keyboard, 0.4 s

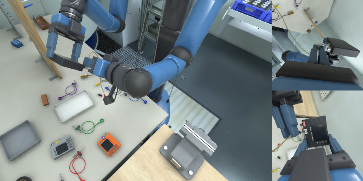R -222 323 364, -14 57 -81, -59 -71 -39, 69. L -145 348 374, -74 27 61, -59 -71 -39, 10. Base. Camera 715, 4 80 60, 100 -5 0

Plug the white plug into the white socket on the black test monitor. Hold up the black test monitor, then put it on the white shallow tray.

R> x10 L> a5 r7 s4 x10
